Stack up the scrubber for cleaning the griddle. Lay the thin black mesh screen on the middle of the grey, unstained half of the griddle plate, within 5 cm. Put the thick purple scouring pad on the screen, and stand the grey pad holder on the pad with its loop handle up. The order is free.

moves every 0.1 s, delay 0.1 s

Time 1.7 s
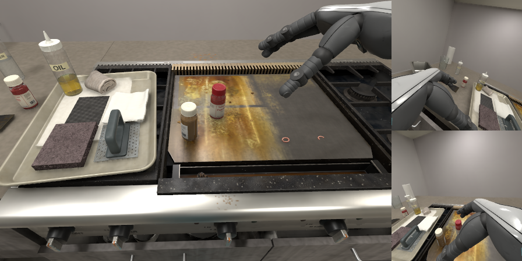C544 R529534322425566505501493600096t515488623i521606624m504606625e626541274 L385535279558552562573502431096t515512623i521394624m504394625e376570189

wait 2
Rm500498500
Ri498500500m500481499
R500500500i496500500m500456485
Ri495500500m501444462
Rm502457456
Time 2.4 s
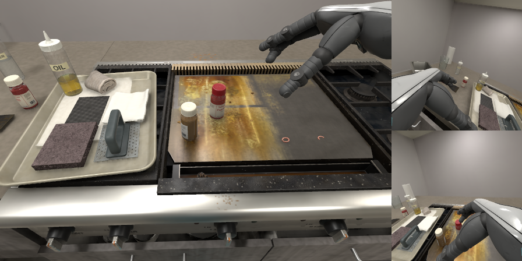C544 R529534322425566505501493600087t515488623i519605624m504574618e626541274 L385535279558552562573502431096t515512623i521394624m504394625e376570189

Ri498500500m502481467
Rm501495486
Rm501498493
Ri499499500m500500495
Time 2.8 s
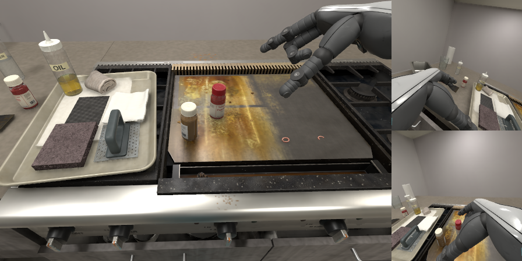C544 R529534322425566505501493600072t515488623i516605624m506544579e626541274 L385535279558552562572502431096t515512623i521394624m504394625e376570189

R499501501498501501500t500504501i499496501
R496501503495504503500
R493502506490507507500t500504501i500494501
R490503509486510509500t500503501i500496501
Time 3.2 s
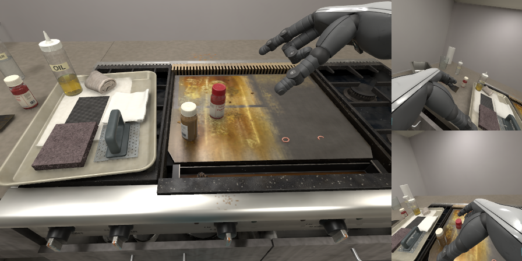C544 R528534323423564505504498600067t515491624i515602625m506544574e625542276 L385535279558552563573502431096t515512623i521394624m504394625e376570189

R486504512482512512500t500508502i500492502m500500499
R482504514478515514500t500504500i500499500m500499500
R478503514476517515500t500504501i500496501
R475500515476519515500t500509501i501490501m500500498
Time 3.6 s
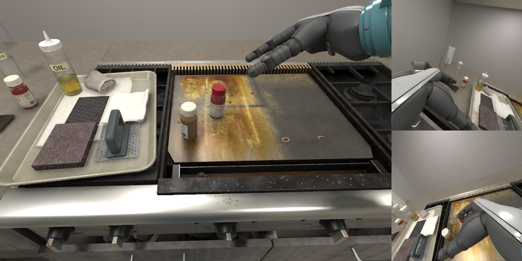C544 R521535328413550504520528594057t515497625i515595626m506543574e617547287 L385535279558552563573502431096t515512623i521394624m504394625e376570189

R473499515476520516500t500516502i501482501m500500497
R472499515476520516500t500514501i501486500m500500497
R471498514477521515500t500492498i500512498m500500502
R470498514477521515500i499517498
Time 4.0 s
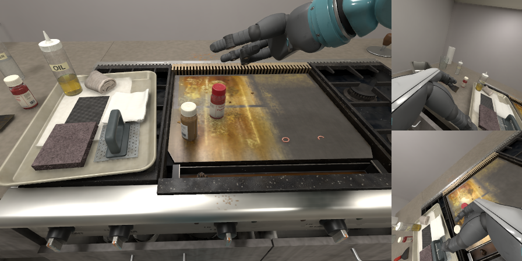C544 R510534335407532515533563570036t515511627i516580627m506543571e602550301 L385535279558552563573502431096t515512623i521394624m504394625e376570189

R469498513478522515500
R469498512478522515500
R468498511478523515500
R467499511478523515500
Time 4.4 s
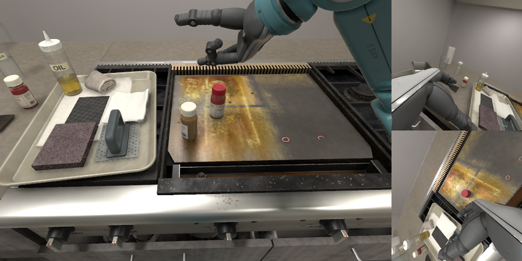C544 R497533341409520536533588535059t515497625i515597625m506543574e585549311 L385535279558552563573502431096t515512623i521394624m504394625e376570189

R468501510478523514500
R468502509479524514500e464491508
R468503508479524514500e467488506
R468504507479524514500
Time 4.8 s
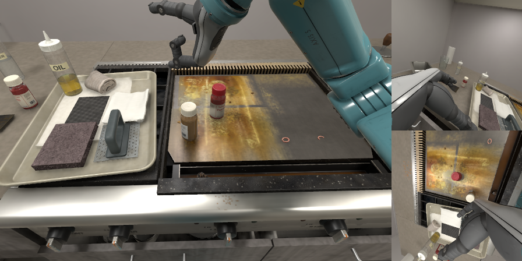C544 R485533345419518556522598501059t515496625i515597625m506544574e569547316 L385535279558552563573502431096t515512623i521394624m504394625e376570189

R468506506479524513500
R468507505479524513500
R467509504479524514500e471491498
R467511504479524514500e479483498
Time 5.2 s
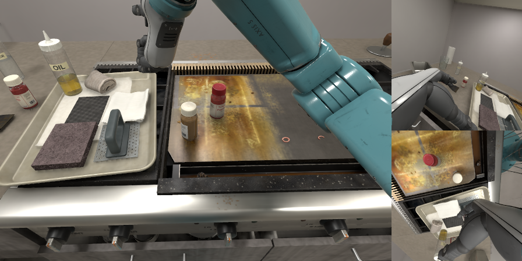C544 R471536349441525577493593464059t515496625i515597625m506544574e553545317 L385535279558552563573502431096t515512623i521394624m504394625e376570189

R468512504479525513500e481480498
R468513503479525513500e475489496
R467514503480524514500
R467515502480524514500
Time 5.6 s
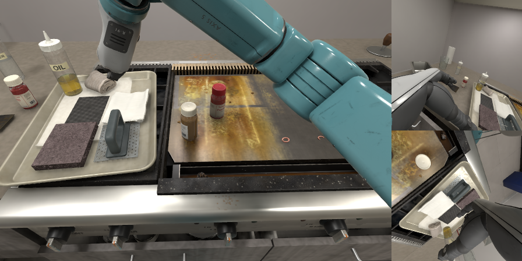C545 R458542351464541584460575447059t515496625i515597625m506544574e543538316 L385535279558552562573502431096t515512623i521394624m504394625e376570189

R468517502480524513500
R468518502479524513500e474496491
R468519502480525514500e480489492
R468519502481525514500e482486492
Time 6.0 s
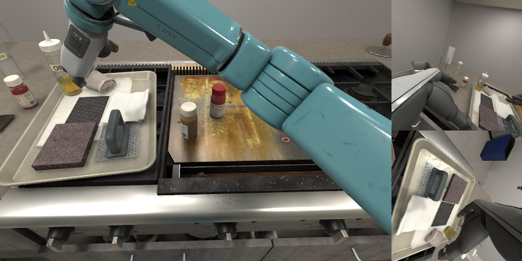C544 R445550352484560578429548448059t515496625i515597625m506544574e530539312 L385535279558552562573502431096t515512623i521394624m504394625e376570189

R469520502481524514500e481487491
R471520504482523513500e481488489
R475519504484521512500e482493488
R479517503486518511500e484496489
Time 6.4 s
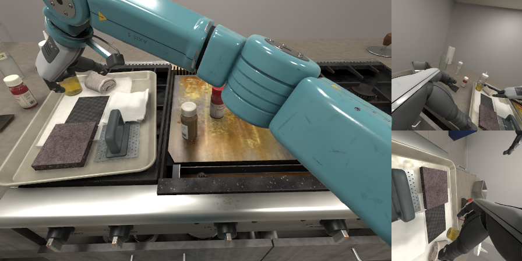C544 R433559353496577563408521468059t515496625i515597625m506544574e521533308 L385535279558552563573502431096t515512623i521394624m504394625e376570189

R482515503488515510500e487497490
R486512504491513508500e488498491
R489510503493510506500e490500492
R492507501495507505500e493500495
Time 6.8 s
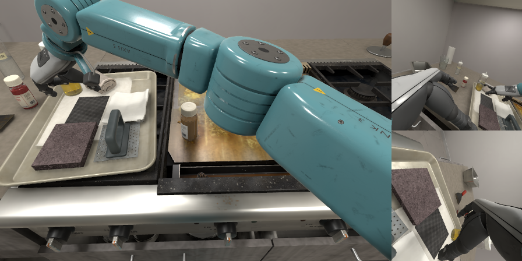C544 R426566353498586551401505487059t515496625i515597625m506544574e514532303 L385535279558552562573502431096t515512623i521394624m504394625e376570189

R496504501497504503500
hold
hold
R499502501
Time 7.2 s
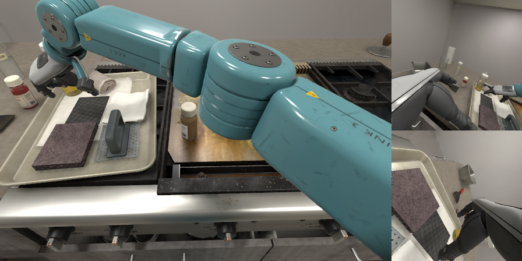C544 R425567354497588547400501492059t515496625i515597625m506544574e512532302 L385535279558552563573502431096t515512623i521394624m504394625e376570189

R498513504501501500500
R497524507
R497527507
R497524505
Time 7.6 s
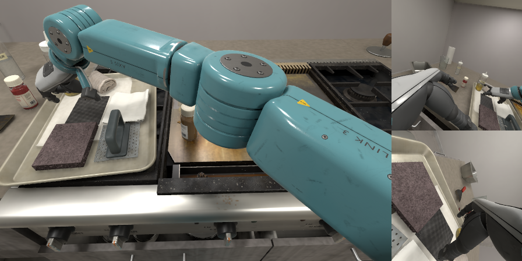C544 R424572355497588548400501493059t515496625i515597625m506544574e510535301 L385535279558552562573502431096t515512623i521394624m504394625e376570189

R498520503
R499517501
R500511500
hold
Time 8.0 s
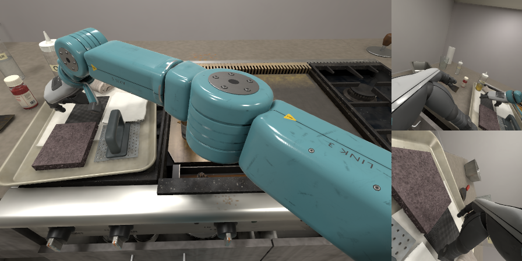C544 R423582357497588548400501492059t515496625i515597625m506544574e508539299 L385535279558552562573502431096t515512623i521394624m504394625e376570189

hold
hold
hold
hold
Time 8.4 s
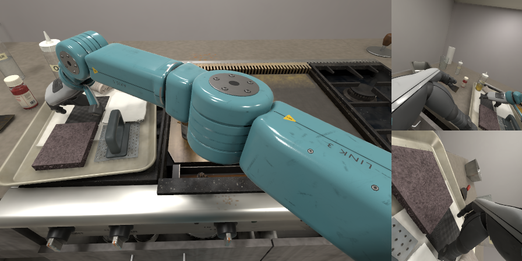C544 R423582356497588548400501492059t515496625i515597625m506544574e508540299 L385535279558552562572502431096t515512623i521394624m504394625e376570189

hold
R500501501
hold
R500502500
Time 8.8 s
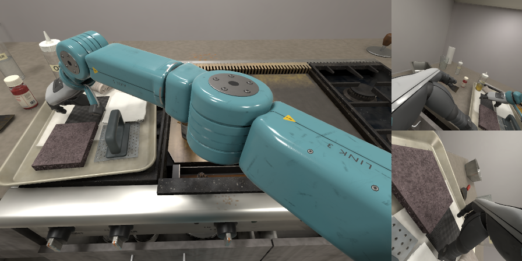C544 R423582357497588548400501493059t515496625i515597625m506544574e508540299 L385535279558552562572502431096t515512623i521394624m504394625e376570189

R500502499
hold
R500501500
hold
hold
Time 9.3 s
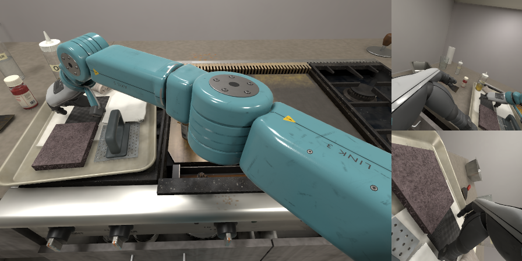C544 R423583357497588548400501492059t515496625i515597625m506544574e508540299 L385535279558552562572502431096t515512623i521394624m504394625e376570189

hold
hold
hold
R500501500
R500502500
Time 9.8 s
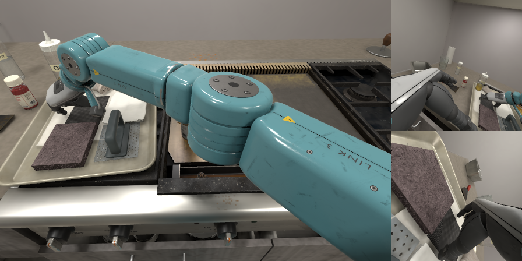C544 R423583357497588548400501492059t515496625i515597625m506544574e508540299 L385535279558552562573502431096t515512623i521394624m504394625e376570189

hold
R500502500
hold
R500502500
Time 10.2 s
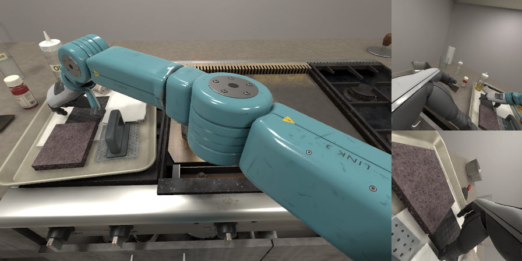C544 R423584357497588548400501492059t515496625i515597625m506544574e508541299 L385535279558552562572502431096t515512623i521394624m504394625e376570189

hold
hold
hold
hold
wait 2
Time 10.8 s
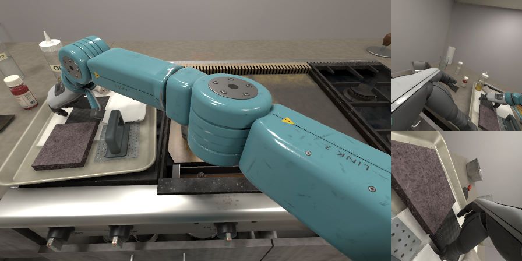C544 R423584357497588548400501492059t515496625i515597625m506544574e508541299 L385535279558552562572502431096t515512623i521394624m504394625e376570189

hold
R500501500
R500502500
R500503500
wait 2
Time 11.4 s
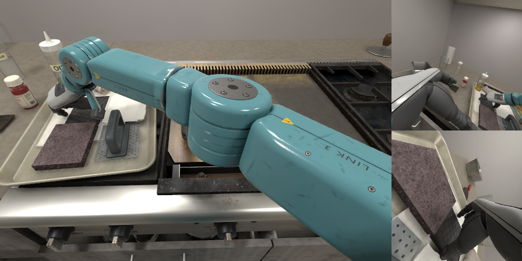C544 R423585357497587548400501492059t515496624i515597625m506544574e508541299 L385535279558552562572502431096t515512623i521394624m504394625e376570189

R501503501
hold
Ri501500501
Rt500499500
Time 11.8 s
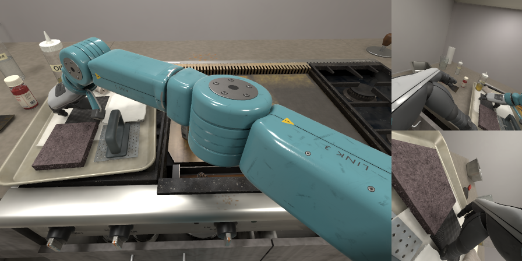C544 R423585357497587548400501492059t515496624i514598625m506544574e508541299 L385535280558552563572502431096t515512623i521394624m504394625e376570189

hold
R500502500i502500500
Ri502501500
Rt500505501i501497501
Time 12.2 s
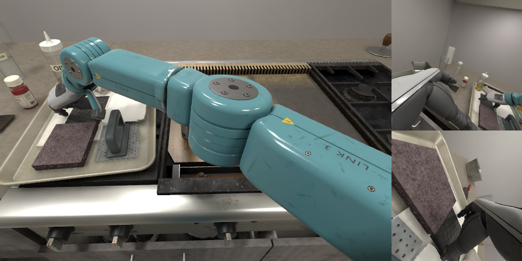C544 R423585357497587548400500492060t515496624i514598626m506544574e508541299 L385535279558552562573502431096t515512623i521394624m504394625e376570189

R500503500t501517501i501485502m500500498
Rt501530501i501471502m500500497
Rt502534499i502466500m500500497
Rt503527497i503471497m500500497
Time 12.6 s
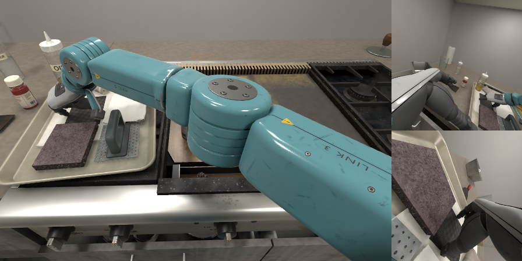C544 R423584357496587549400500492045t514507626i514590627m506544572e508541299 L385535280558552563573502431096t515512623i521394624m504394625e376570189

Rt503527496m500500497
R501505500t504523497i503477497m500500497
Rt505530492i504470491m500500497
R502504501t504521494i504475493m500500497
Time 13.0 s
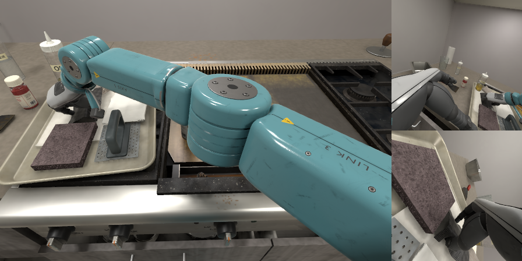C544 R423584357496587549400500492022t513523624i514576627m506544569e508541299 L385535280558552563573502431096t515512623i521394624m504394625e376571189

Rt501510497i503481495m500500497
Rt499500500i500495499m500500497
Rt499493503i499504502
R500502500i499505502m500501499
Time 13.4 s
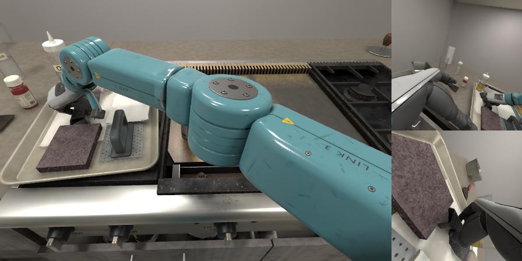C544 R423585357497588548400501492001t516536621i516560623m506544565e508541299 L385535279558552562572502431096t515512623i521394624m504394625e376570189

R500503500t499493502i499507502m500500502
Rt500496501m500500505
Rm500499506
Rm500500506
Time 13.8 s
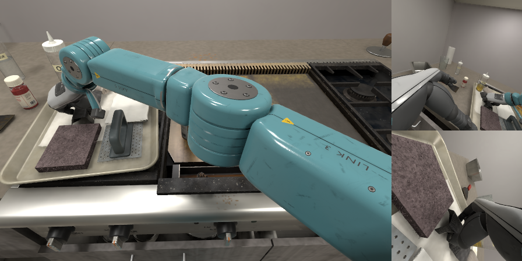C544 R423584357497587549400501492012t515528624i515565624m506544565e508541299 L385535279558552563572502431096t515512623i521394624m504394625e376570189

hold
hold
hold
hold
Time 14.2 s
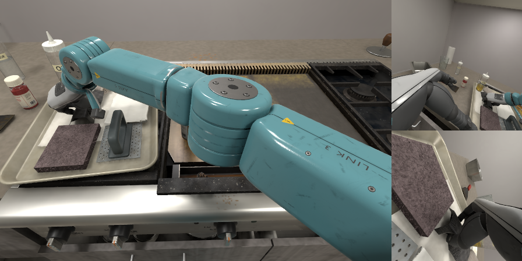C544 R423584357497587549400501492015t514526624i515568625m506543571e508541299 L385535280558552563572502431096t515512623i521394624m504394625e376570189

R501501500
R501498500
R501492499500500500500m500500502
R501485498
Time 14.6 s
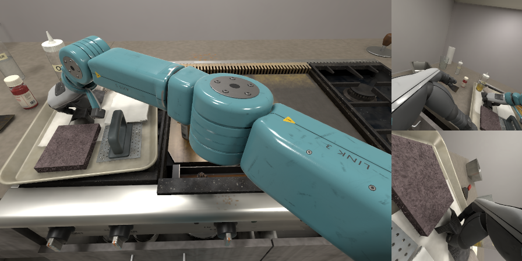C544 R423584357497588548400501492016t515526624i515570625m506543572e509541299 L385535279558552562573502431096t515512623i521394624m504394625e376570189

R502479498501500501500m500500501
R502476498
R502478499
R501482499
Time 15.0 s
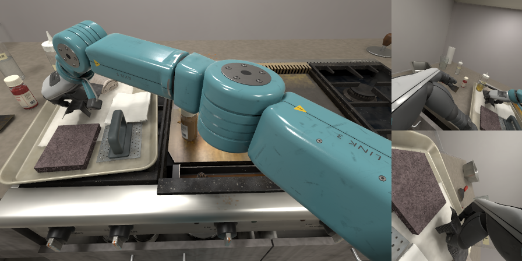C544 R424576356496587549400500493017t515525625i515571626m506543573e512537302 L385535279558552562572502431096t515512623i521394624m504394625e376570189

R501490500
R501497500
hold
hold
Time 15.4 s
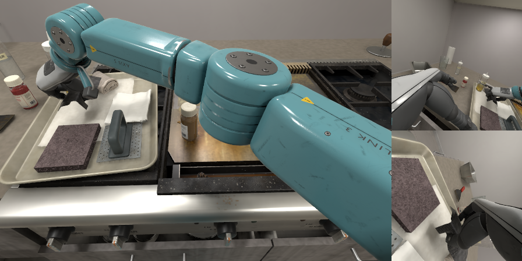C544 R424571356496587549400500492017t515525625i515571626m506543573e512535302 L385535279558552562572502431096t515512623i521394624m504394625e376570189

hold
R511500508501501501500
R523499518501502501500
R535498527500503500500
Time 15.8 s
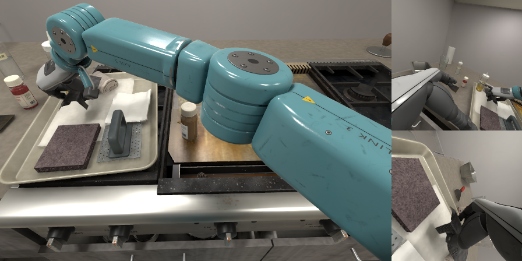C544 R425571356496587549400500492017t515525625i515571626m506543573e514535304 L385535279558552563573502431096t515512623i521394624m504394625e376570189

R541498531499503500500
R546498532499504501500
R549499531500504501500
R550499527500504500500e543499514
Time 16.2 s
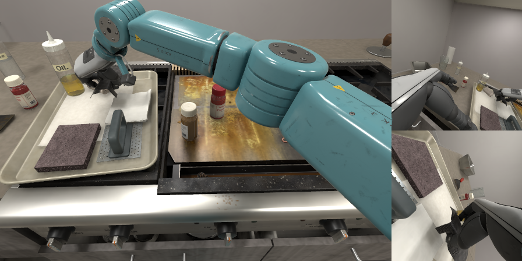C544 R442571369498587550400499498017t515525625i515571626m506543573e528535311 L385535279558552562572502431096t515512623i521394624m504394625e376570189

R551499525500504500500
R552500524500504500500
R553501523500504500500
R553501521500504501500
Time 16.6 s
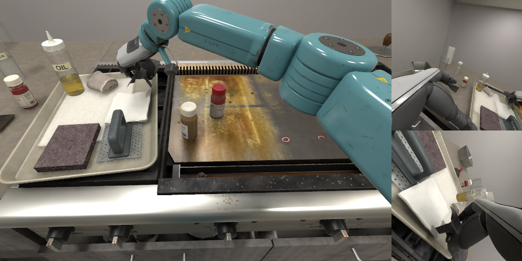C544 R461570378500587550400498503017t515525625i515571626m506543573e546535316 L385535279558552562572502431096t515512623i521394624m504394625e376570189

R553500519499504501500
R554501517499505500500
R555501515500505500500
R556502511500504500500
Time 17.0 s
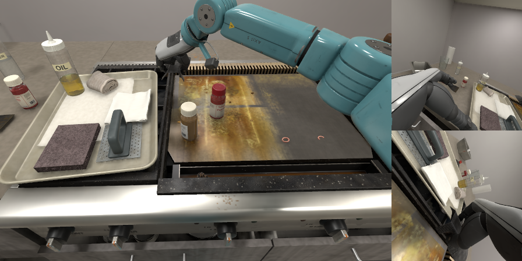C544 R483570387502587550400497509017t515525625i515571626m506543573e562537317 L385535279558552562572502431096t515512623i521394624m504394625e376570189

R556502507500504500500
R556503502500504500500
R556503497500505501500
R557504493499505501500e546501482
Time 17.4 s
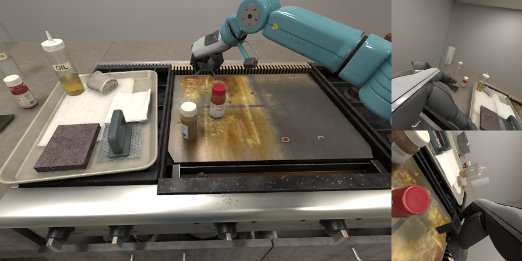C544 R510571390505587550401497516017t515525625i515571626m506543573e580539314 L385535279558552562572502431096t515512623i521394624m504394625e376570189

R556504489499504500500
R554504485500504500500
R553504481500504500500
R553504478500504501500
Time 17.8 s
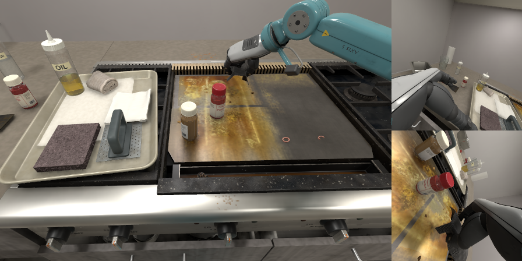C544 R533573386507587549403496522017t515525625i515571626m506543573e599540305 L385535279558552562572502431096t515512623i521394624m504394625e376570189

R552505476499504501500
R551506476499504500500
R550506476499503500500
R547505477500503500500
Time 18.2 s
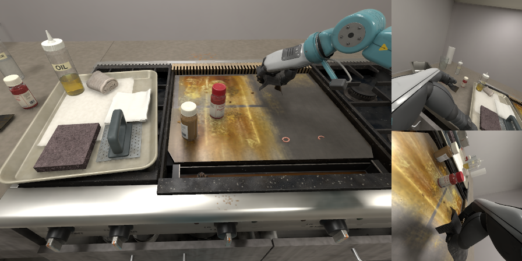C544 R555575376509587549404495528017t515525625i515571626m506543573e615541290 L385535279558552562572502431096t515512623i521394624m504394625e376570189

R543507480500503500500
R534514487499503500500
R525521494
R514524500
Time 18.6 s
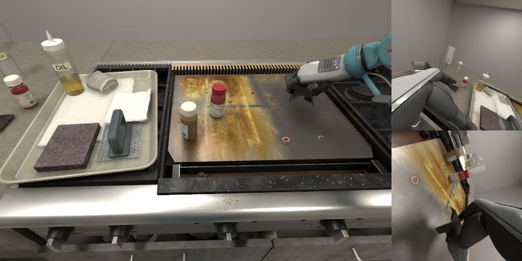C544 R571577368511587549405495531017t515525625i515571626m506543573e625540277 L385535279558552562572502431096t515512623i521394624m504394625e376570189

R506522504
R500518504
R499514502
R500508500
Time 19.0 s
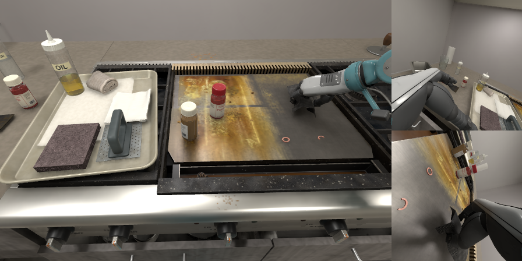C544 R577587368511587548405495532017t515525625i515571626m506543573e625542276 L385535279558552562572502431096t515512623i521394624m504394625e376570189

hold
R500501500
hold
hold
